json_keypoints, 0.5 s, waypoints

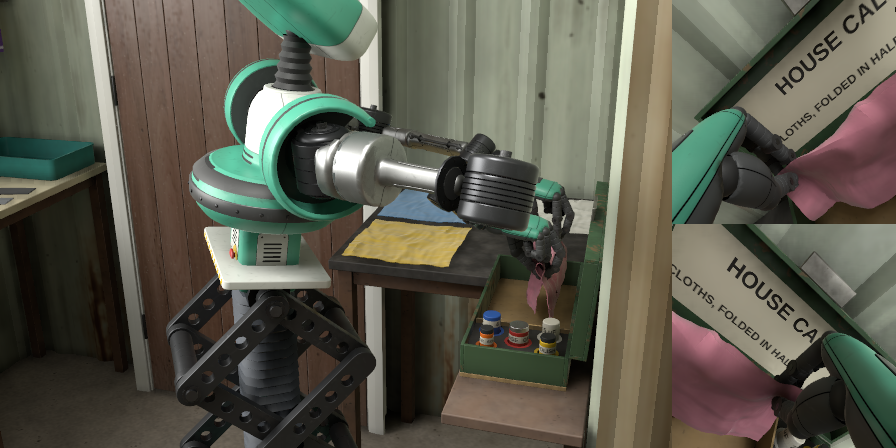R 432 -223 915, 29 -20 -94, 82 -46 35, 0, tips 14 39 122, 24 49 125, 6 54 122, -10 42 56, -22 42 51. L 542 -71 914, 29 -21 -94, -70 63 -35, 0, tips 15 -38 124, 25 -51 126, 3 -53 125, -10 -43 56, -22 -42 51. Base. Camera -241 -1381 1487, 24 91 -34, 96 -26 -3
{"right": {"points": [397.4, -199.5, 1026.9, 424.1, -218.7, 911.0, 440.5, -227.9, 918.0], "thumb": [13.7, 39.4, 122.0], "index": [23.8, 49.3, 125.4], "middle": [5.6, 53.8, 122.0], "ring": [-9.8, 42.5, 55.9], "little": [-21.7, 41.7, 50.8]}, "left": {"points": [507.5, -46.8, 1026.3, 534.9, -65.2, 910.5, 548.8, -77.7, 917.5], "thumb": [14.5, -38.4, 123.9], "index": [24.7, -50.7, 125.9], "middle": [3.0, -53.1, 125.0], "ring": [-10.2, -42.7, 55.7], "little": [-21.8, -41.7, 51.0]}, "base": [0.0, 0.0, 0.000]}

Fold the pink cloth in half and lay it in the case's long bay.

{"right": {"points": [396.8, -200.3, 991.3, 429.1, -223.6, 877.6, 445.0, -232.6, 885.8], "thumb": [18.9, 64.4, 110.0], "index": [18.2, 31.6, 117.1], "middle": [5.6, 47.0, 118.7], "ring": [-9.9, 42.6, 55.8], "little": [-21.0, 40.8, 51.5]}, "left": {"points": [508.2, -46.2, 992.8, 540.9, -68.7, 879.0, 554.8, -81.2, 887.4], "thumb": [18.8, -69.1, 108.6], "index": [18.5, -32.9, 117.6], "middle": [5.1, -38.7, 117.1], "ring": [-10.5, -42.3, 55.9], "little": [-21.2, -41.4, 51.3]}}
